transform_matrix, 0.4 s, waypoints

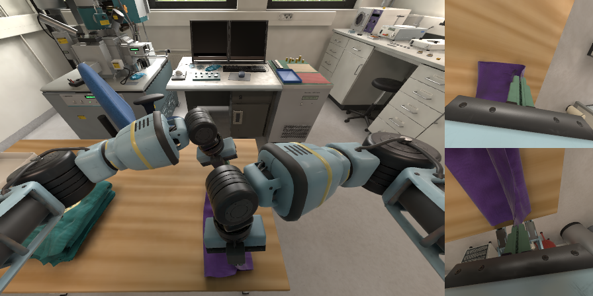R 271 -33 88, -24 -10 -96, 2 -99 10, 2. L 529 -15 87, 12 -33 -94, 3 -94 34, 2. Base. Head 0 45. Camera 194 0 516, 71 0 -70, 0 -100 0
right matrix: 0.970 0.017 -0.241 0.271 -0.008 -0.995 -0.102 -0.033 -0.242 0.101 -0.965 0.088; gripper: 0.002
left matrix: 0.993 0.030 0.118 0.529 0.068 -0.940 -0.334 -0.015 0.101 0.340 -0.935 0.087; gripper: 0.002
base: 0.000 0.000 0.000
head: 0.001 0.782

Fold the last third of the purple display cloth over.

right matrix: 0.984 0.024 -0.177 0.269 -0.033 -0.948 -0.315 0.011 -0.175 0.316 -0.932 0.057; gripper: 0.000
left matrix: 0.993 0.031 0.113 0.527 0.078 -0.895 -0.438 0.023 0.087 0.444 -0.892 0.056; gripper: 0.000
head: 0.001 0.777
